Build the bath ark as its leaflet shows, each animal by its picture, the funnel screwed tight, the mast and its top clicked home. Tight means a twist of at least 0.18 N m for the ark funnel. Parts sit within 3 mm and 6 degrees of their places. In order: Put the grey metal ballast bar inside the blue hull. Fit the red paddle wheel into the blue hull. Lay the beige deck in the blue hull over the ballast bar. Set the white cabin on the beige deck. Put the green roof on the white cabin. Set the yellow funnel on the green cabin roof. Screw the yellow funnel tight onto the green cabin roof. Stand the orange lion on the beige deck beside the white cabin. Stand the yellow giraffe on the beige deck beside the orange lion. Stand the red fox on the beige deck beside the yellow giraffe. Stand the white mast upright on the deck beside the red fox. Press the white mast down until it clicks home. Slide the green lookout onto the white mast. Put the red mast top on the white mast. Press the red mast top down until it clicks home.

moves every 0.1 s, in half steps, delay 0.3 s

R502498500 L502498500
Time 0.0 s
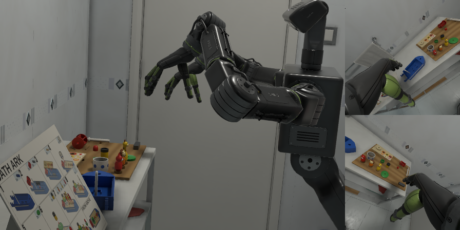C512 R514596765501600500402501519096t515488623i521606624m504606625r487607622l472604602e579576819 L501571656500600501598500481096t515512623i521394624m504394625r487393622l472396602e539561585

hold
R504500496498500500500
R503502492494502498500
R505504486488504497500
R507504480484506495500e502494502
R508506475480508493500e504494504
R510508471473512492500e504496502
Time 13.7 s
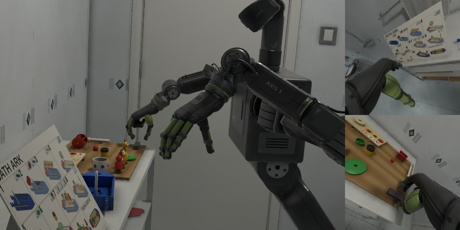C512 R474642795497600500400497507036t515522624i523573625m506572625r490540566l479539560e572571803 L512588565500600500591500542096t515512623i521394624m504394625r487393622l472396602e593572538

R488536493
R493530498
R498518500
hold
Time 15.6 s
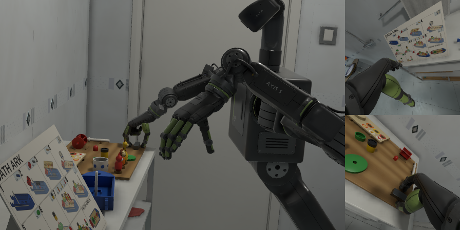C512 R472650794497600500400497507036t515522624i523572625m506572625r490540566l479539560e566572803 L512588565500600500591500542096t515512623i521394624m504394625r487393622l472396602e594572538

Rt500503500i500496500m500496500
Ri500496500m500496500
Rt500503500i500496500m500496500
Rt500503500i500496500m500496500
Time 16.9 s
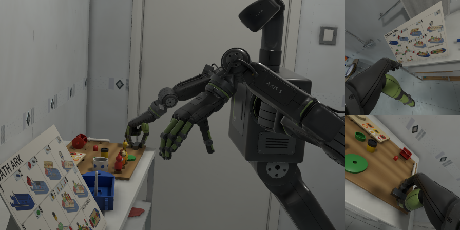C512 R472650794497600500400497507015t516531624i523561625m507560625r490540564l479539558e566572803 L512588565500600500591500542096t515512623i521394624m504394625r487393622l472396602e594572538

R486420466r500500497l500500498
R475418440500498500500r500500497l500500498
R462438415500496500500
R454462396500496500500r500501498l500501498
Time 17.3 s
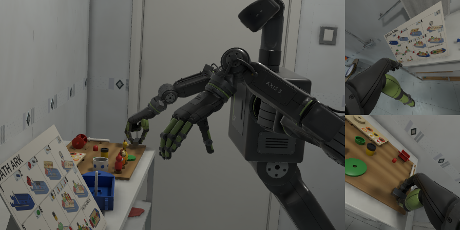C512 R471642793497600500400497508014t516531624i523560625m506560625r490540561l479540555e568571803 L512588565500600500591500542096t515512623i521394624m504394625r487393622l472396602e593572538

R450482389500496500500
R449492387500496500500
R451496384500496500500r499501499l500501499
R453496384498496500500
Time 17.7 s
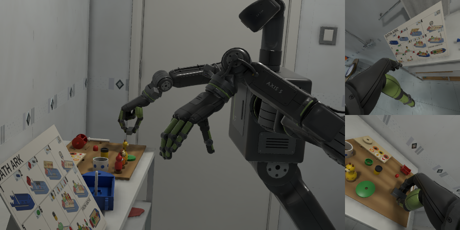C512 R461630770496600500400496505014t516531624i523560625m506560625r490541558l479540553e556573803 L512588565500600500591500542096t515512623i521394624m504394625r487393622l472396602e594572538

R459496384498496500500e395506468
R465494383500496500500r500501499l500501499
R470492380
R476496378500496500500
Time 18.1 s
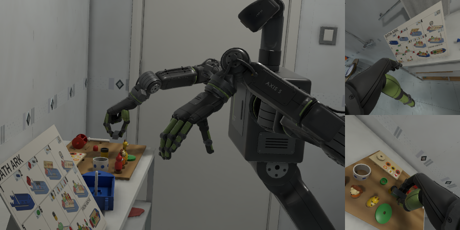C512 R453630748497600500400497502014t516531624i523560625m506560625r490541557l478541552e534576798 L511588565500600500591500542096t515512623i521394624m504394625r487393622l472396602e593573538

R482496379
R491496379498496500500e415504430
R496494377498496500500e419502423
R501494378500496500500e423500414
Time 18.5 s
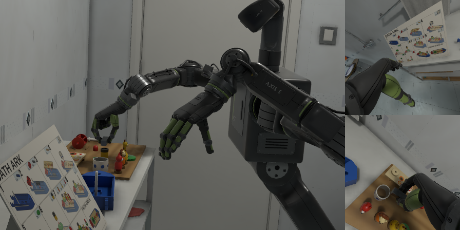C512 R446629719497600500400497499014t516531624i523560625m506560625r490542556l478542551e512578786 L511588565500600500591500542096t515512623i521394624m504394625r487393622l472396602e593573538

R509494378500496500500
R511494380500496500500
R513500379498496500500
R512506382498496500500e456510398
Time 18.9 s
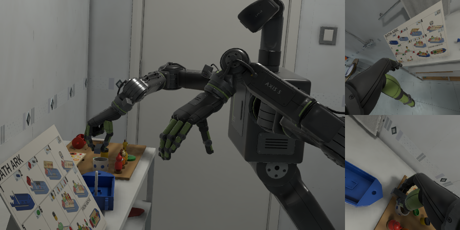C512 R446629695497600500400497497014t516531624i523560625m506560625r490542556l478542551e496578767 L511588565500600500591500542096t515512623i521394624m504394625r487393622l472396602e593573538

R511524396500496500500e466512405 Le500500498
R510540417500496500500e478520421
R508548451
R503540481
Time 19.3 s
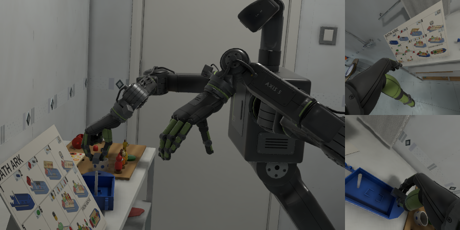C512 R448630669497600500400497494014t516531624i523560625m506560625r490542556l478542551e486580746 L511588564500600500591500542096t515512623i521394624m504394625r487393622l472396602e594572538

R501526498
R502508501
hold
hold
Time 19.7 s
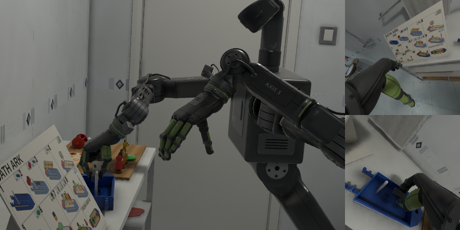C512 R449640659497600500400497492014t516531624i523560625m506560625r490542556l478542551e485586739 L511589564500600500591500542096t515512623i521394624m504394625r487393622l472396602e593573538

hold
hold
hold
hold
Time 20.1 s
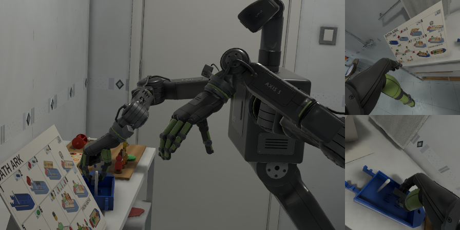C512 R449641659497600500400497492014t516531624i523560625m506560625r490542556l478542551e485586739 L511589564500600500591500542096t515512623i521394624m504394625r487393622l472396602e593573538

hold
R503496505t501527489i499487495m499487494r500501500
hold
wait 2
R507502502503496512500
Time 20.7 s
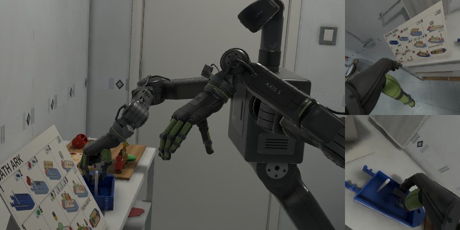C512 R449640660497600500400497492014t515531624i524560625m505560625r490543556l478542551e485586739 L511589564500600500591500542096t515512623i521394624m504394625r487393622l472396602e593573538

R509508504506490523500
R511512503505488528500
R511512503504490526500
R509520504505492519500
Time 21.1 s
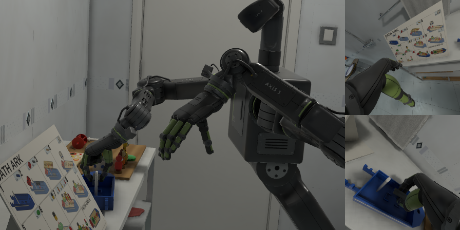C512 R450642660489599502401489489014t515531624i524560625m505560625r490543556l478542551e485587740 L511589564500600500591500542096t515512623i521394624m504394625r487393622l472396602e593573538

R507528502503496512500e501510496
R504520501e501508496
Re500502500
hold
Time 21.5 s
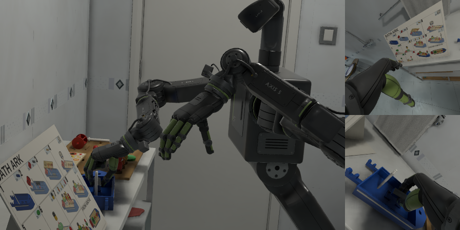C512 R451646660474597503405475482014t515531624i524560625m505560625r490543556l478542551e486590740 L511588564500600500591500542096t515512623i521394624m504394625r487393622l472396602e593573538

hold
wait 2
R499504502500498502500
R499510502
R500510502
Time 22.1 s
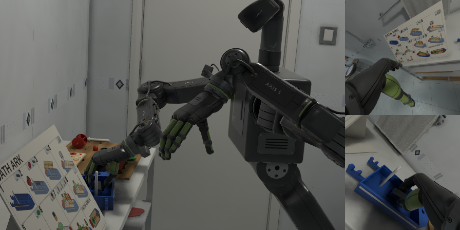C512 R451647660474596503405475482014t515531624i524560625m505560625r490543556l478542551e486590739 L511589564500600500591500542096t515512623i521394624m504394625r487393622l472396602e593573538

R500504500
R504502499
R506500499t503527489
R507498496
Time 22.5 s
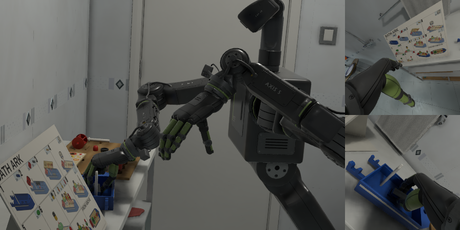C512 R450649660473596503405474481014t515531624i524560625m505560625r490543556l478542551e486591739 L511589564500600500591500542096t515512623i521394624m504394625r487393622l472396602e593573538

R507498496498500500500
R506500499490500500500
R505502505483502498500
R504500507485506499500
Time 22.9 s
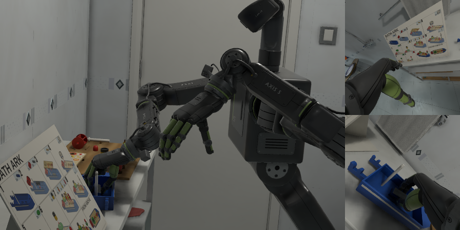C512 R451650659473596503405474482014t515531624i524560625m505560625r490543556l478542551e486592739 L511589564500600500591500542096t515512623i521394624m504394625r487393622l472396602e593573538

R503500505495510497500
R499502504501508485500
R492504502502502475500
R490504502503498468500e494478499
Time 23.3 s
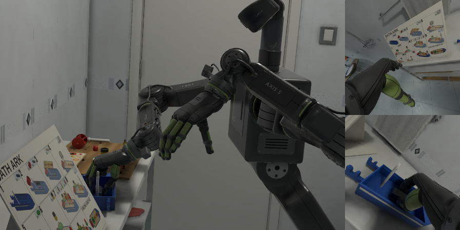C512 R452650660474596496404474488014t515531624i524560625m505560625r490543556l478542551e488594741 L511588565500600500591500542096t515512623i521394624m504394625r487393622l472396602e593573538

R491506504503496468500
R493508504501498479500t503528489m500489496
R495510505
hold
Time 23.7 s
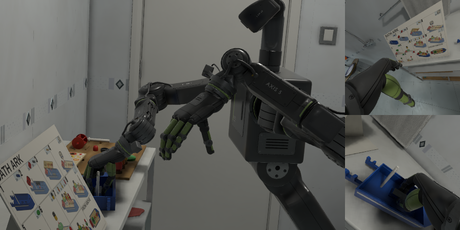C512 R451650660494600498401494487014t515530624i524559625m505559624r490543556l478542551e486591740 L512588564500600500591500542096t515512623i521394624m504394625r487393622l472396602e593573538

R499510504
Rm500491497
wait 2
R499512504t501515496i499494498m500495499
Rt499500500i499500500m500499500
Rt500498500i500502500m500502500
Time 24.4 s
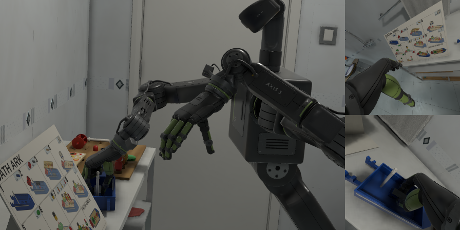C512 R451650660497600498401497487014t515530624i524559625m506559623r490543556l478542551e486590740 L512588564500600500591500542096t515512623i521394624m504394625r487393622l472396602e593573538

R501510504t500497499i500505500m500505501
hold
hold
Rm500506502
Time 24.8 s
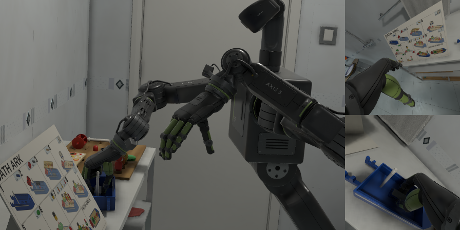C512 R450651660497600498401497487019t515525625i524561625m506558622r490543556l478542551e486591740 L512588564500600500591500542096t515512623i521394624m504394625r487393622l472396602e593573538

Rm500507502
R499498504m500507503
R499478504m500508503
R499460502m499507503
R500452502m499503501
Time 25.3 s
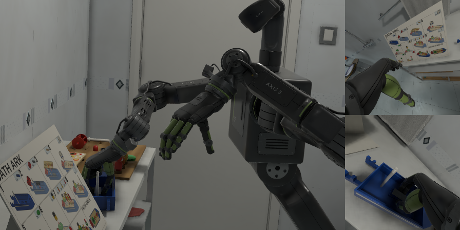C512 R451651660497600498401497487022t515525624i524564625m506560622r490543556l478542551e486591740 L512588564500600500591500542096t515512623i521394624m504394625r487393622l472396602e593573538

R502462501t500501500i500502500m500499500r500500503l500500502
R503480503i500502501r500500504l501498505
Ri500502501r500499503l501497506
Rt500501501m501500501r500498506l500499503
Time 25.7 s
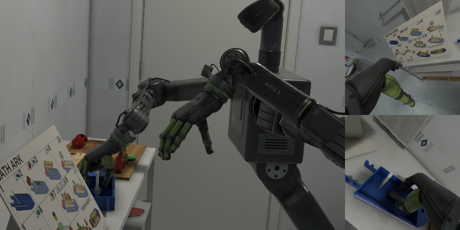C512 R450643660498600498401497488026t515525624i524564625m505567625r490543556l478542551e486587741 L511589564500600500591500542096t515512623i521394624m504394625r487393622l472396602e593573538

Ri500501500l500500502
Rr500500503l500500502
R501496504t500495500i500506500m500506500r500500502
R496486524500508500500t500483500i500518500m500518500e501486512
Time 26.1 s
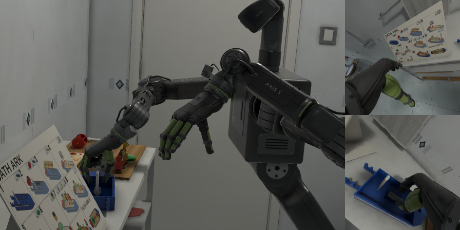C512 R450642660498600498401498488025t515526624i524566626m506566625r490541562l478540556e486586741 L511589564500600500591500542096t515512623i521394624m504394625r487393622l472396602e593573538

R490474550500520500500t500479500i500521500m500522500l501500501e504482526
R483476580500532500500r500499501e511486543
R474484603500542500500e515488554
R471490616500548500500l500499501
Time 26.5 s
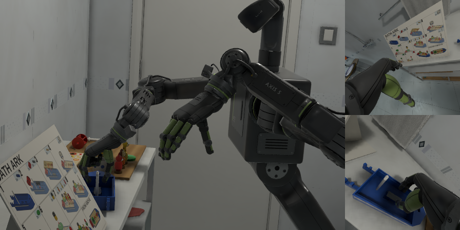C512 R449640663498600498400498492046t515517625i524578626m506578626r490541565l478540558e486584744 L511589564500600500591500542096t515512623i521394624m504394625r487393622l472396602e593573538

R472492620500548498500i500501500
R470494621500548498500
R470494621502550500500e524494548
R470494621502550500500e523490542
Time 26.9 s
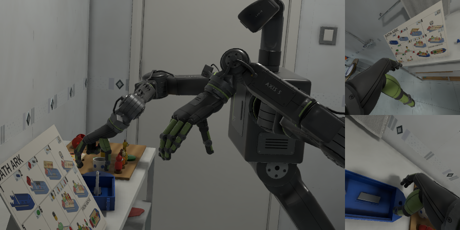C512 R444637685497600499403498524069t515505625i524589625m506589626r490540566l479539559e491583757 L511589565500600500591500542096t515512623i521394624m504394625r487393622l472396602e593573538

R470492621500550498500e522492538
R470494621500550498500e521494534
R470492621502550500500e516496525
R470492621502548500500e516494523
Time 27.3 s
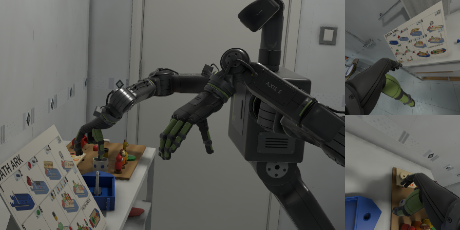C512 R436636711498600499418499557070t515504625i524589626m506589626r490540566l479539560e496582766 L511589564500600500591500542096t515512623i521394624m504394625r487393622l472396602e594572538

R472494620500548500500e513496517
R472494620500550500500e506498509
R472494620500550498500e498496499
R470494621500548498500e494494493
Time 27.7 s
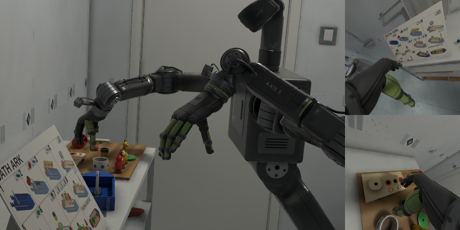C512 R429635737499600500445499583070t515504625i524589626m506589626r490540566l479539560e499581771 L511588565500600500591500542096t515512623i521394624m504394625r487393622l472396602e593572538

R470496619500548500500e487498483
R474500610500546500500e478500470
R477502598500542500500
R483510572502530500500
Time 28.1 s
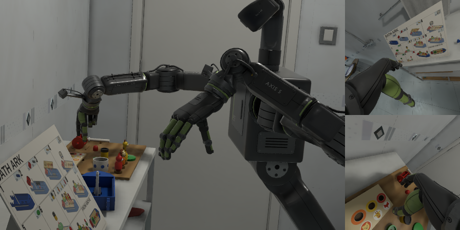C512 R422634764500600499479501598070t515504625i524589625m506589626r490540566l479539560e498580770 L511589565500600500591500542096t515512623i521394624m504394625r487393622l472396602e594572538

R489516546502518501500
R495512522502508501500
R500504508
hold
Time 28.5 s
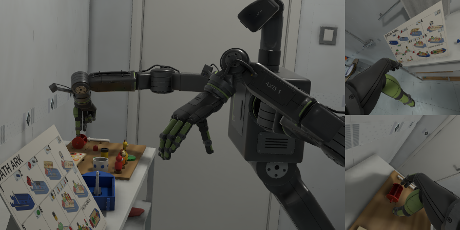C512 R418636782500600499506501600070t515504625i524589625m506589626r490540566l479539560e493581761 L511588565500600500591500542096t515512623i521394624m504394625r487393622l472396602e594572538

R502498500500500500500
hold
hold
hold
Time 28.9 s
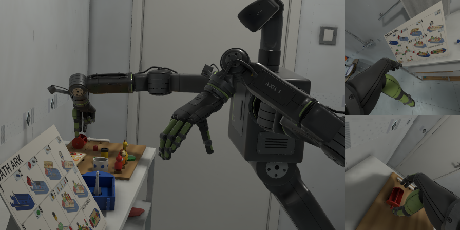C512 R417637784500600500508500600070t515504625i524589625m506589626r490540566l479539560e492581760 L511588565500600500591500542096t515512623i521394624m504394625r487393622l472396602e594573538

hold
hold
R502498500
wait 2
R504516501
R505530503500502500500
R505522503
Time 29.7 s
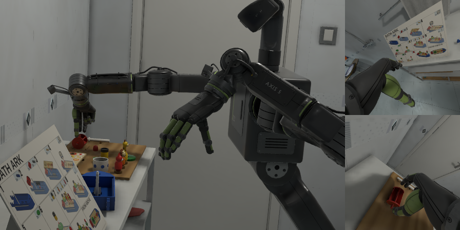C512 R417637784500600500508500600070t515504625i524589625m506589626r490540566l479539560e492581760 L511588565500600500591500542096t515512623i521394624m504394625r487393622l472396602e594572538

R503506503
hold
R502498501
hold
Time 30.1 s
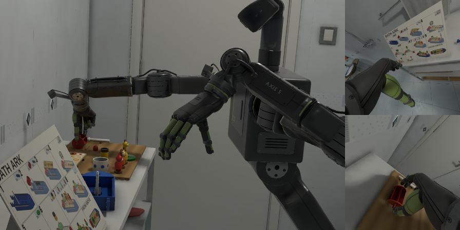C512 R417641784500600500509500600070t515504625i524589625m506589626r490540566l479539560e492583760 L511588565500600500591500542096t515512623i521394624m504394625r487393622l472396602e594572538

hold
Rt500504500i500495500m500495500
hold
Rm500495500
Rt500503500i500495500m500495500
Rt500503500i500495500m500495500
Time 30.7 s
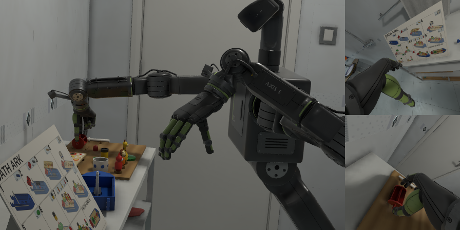C512 R417641784500600500509500600066t515506625i524587626m506587626r490540566l479539560e492584759 L511588565500600500591500542096t515512623i521394624m504394625r487393622l472396602e594572538

Rt500503500i500495500m500495500
Rt500504500i500495500m500494500
Ri500495500m500494500
Rt500499500i500495500m500498500
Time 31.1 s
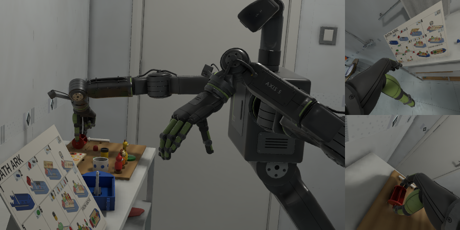C512 R417641784500600500509500600056t515510625i524581626m506581626r490540566l479539560e492583759 L511588565500600500591500542096t515512623i521394624m504394625r487393622l472396602e594572538

Rt500503500i500499500m500498499
Rt500511499i499497499m500496498r500501498l500501498
Rt501519498i499494499m500493498r500500497l501500497
R503484497t501519498i499492499m500492498r500500497l501501497
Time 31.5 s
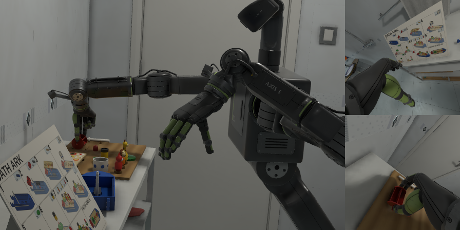C512 R417641784500600500509500600052t515510625i524576626m506577626r490540566l479539560e492583759 L511588565500600500591500542096t515512623i521394624m504394625r487393622l472396602e594572538

R504456493500498502500t501519498i499491499m500490498r500500497l501501497
R508436473500490502500i499490499r500500497
R516432440500480500500r500500497l500500498
R523444412500472500500t501519497r500500497l500500498e521476536
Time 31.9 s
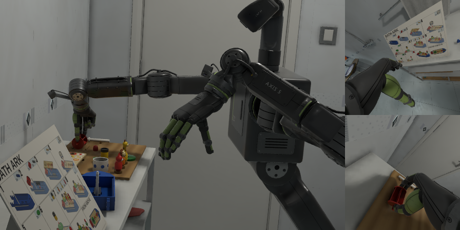C512 R417639784500600500509500600049t516513625i524577625m506577625r490540563l479540557e493582761 L511588565500600500591500542096t515512623i521394624m504394625r487393622l472396602e594573538

R525460395500466500500e514478525
R527476386500462498500r500501497l500501498
R528486382500462498500
R528486382498462500500
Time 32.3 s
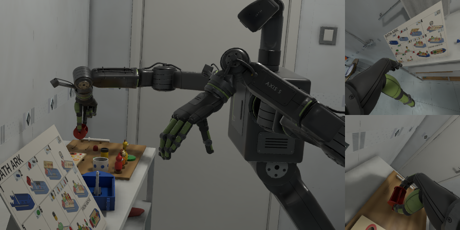C512 R421627769499600500493500600049t516512625i523576626m506576625r490540560l479540554e497576769 L511588565500600500591500542096t515512623i521394624m504394625r487393622l472396602e593573538

R528490382498462500500t500519497r499501499l500501498
R528488382500462498500e484494475
R528488382500462498500e480494468
R529486384498462500500r500501499e479494466
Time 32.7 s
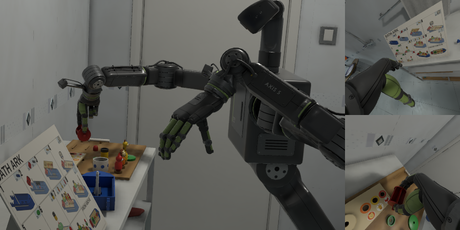C512 R428624741499600500462499592049t516512625i523576626m506576625r490541557l478541552e496577768 L511588565500600500591500542096t515512623i521394624m504394625r487393622l472396602e593573538

R529490384498462500500e478494462
R527488384500462500500
R527488384500462498500
R529488386500462498500
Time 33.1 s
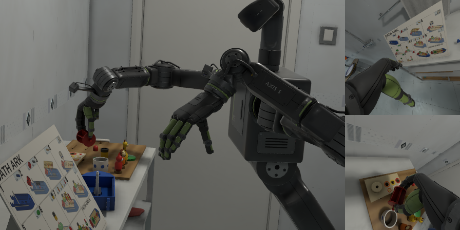C512 R434622715499600500437500578049t515512624i523576626m506576625r490542556l478542551e492575761 L511589565500600500591500542096t515512623i521394624m504394625r487393622l472396602e593573538

R529488386498462500500e476490438
R529488386498462500500
R529486386498462500500
R529488386500464500500
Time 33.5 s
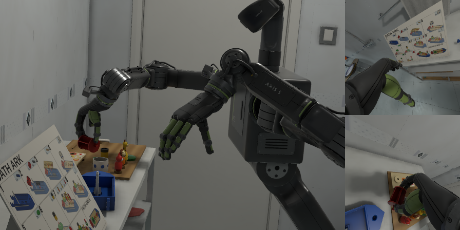C512 R440619690500600500418500557049t515512624i523576626m506576625r490542556l478542551e487574748 L511589564500600500591500542096t515512623i521394624m504394625r487393622l472396602e593573538

R527488386500464500500
R527488384498462500500e492490426
R527486386498462500500e496488427
R530494388498462500500e500492424
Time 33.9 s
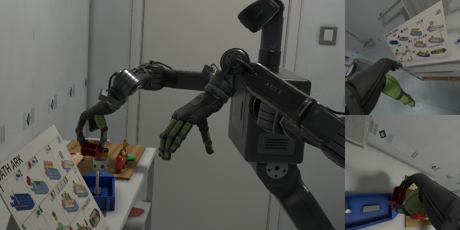C512 R445617667500600501406500535049t515512624i523576626m506576625r490542556l478542551e483573732 L511589564500600500591500542096t515512623i521394624m504394625r487393622l472396602e593573538

R530508388500462500500 Le498506499
R525528401500468500500t502519498r500501500
R518554423498476500500
R511562452498484500500
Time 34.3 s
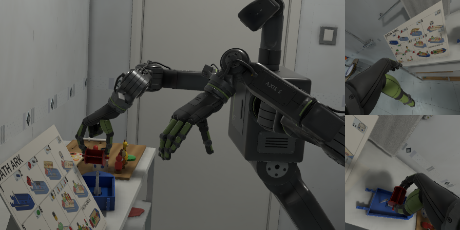C512 R451616642500600501400500507049t515512624i523576626m506576625r490542556l478542551e483572715 L511588564500600500591500542096t515512623i521394624m504394625r487393622l472396602e594572538

R507556480498492500500
R503538497e502518493
R502516501e501504496
R503502503
